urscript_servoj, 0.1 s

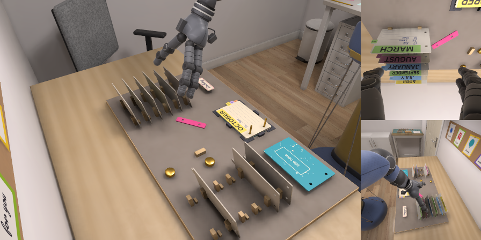R joints 122 45 -122 113 -59 -14 68, 862 -274 148, 55 -1 -83, 6 100 3, 152, tips 0 -100 172, 15 99 174, -15 98 174. Torso joints 619. Base. Camera 1160 327 571, -35 -66 -67, -87 50 -3
servoj([2.1245, 0.7907, -2.1379, 1.9757, -1.0332, -0.2510, 1.1922])
rq_move(0)
set_thumb([0.000, -0.100, 0.172])
set_index([0.015, 0.099, 0.174])
set_middle([-0.015, 0.098, 0.174])
set_torso([0.619])
set_base([0.000, 0.000, 0.0000])

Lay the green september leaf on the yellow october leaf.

servoj([2.0960, 0.8201, -2.1488, 1.8895, -0.9500, -0.2623, 1.0731])
set_index([0.015, 0.098, 0.174])
set_middle([-0.015, 0.099, 0.173])
set_base([0.000, 0.000, 0.0002])
